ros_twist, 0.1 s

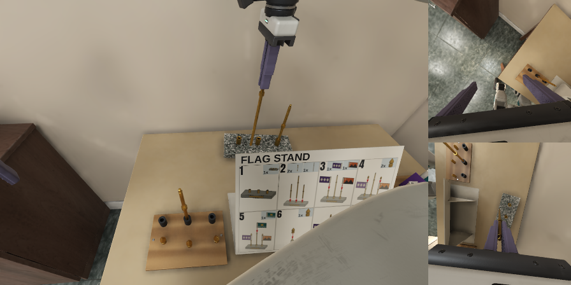R 508 -394 338, 0 1 -100, 92 -40 0, 9. L 399 222 371, 1 -1 -100, 35 -94 1, 128. Base. Head -28 46. Camera 141 -38 603, 61 -33 -72, -47 -88 0

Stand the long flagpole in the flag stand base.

right_twist: {linear: {x: 0.032, y: -0.126, z: 0.001}, angular: {x: -0.03, y: 0.01, z: -0.30}}
right_gripper: {position: 0.000}
left_twist: {linear: {x: 0.000, y: 0.000, z: 0.000}, angular: {x: 0.00, y: 0.00, z: 0.00}}
left_gripper: {position: 0.128}
cmd_vel: {linear: {x: 0.000, y: 0.000}, angular: {z: 0.00}}
head: {pan: 0.00, tilt: 0.00}
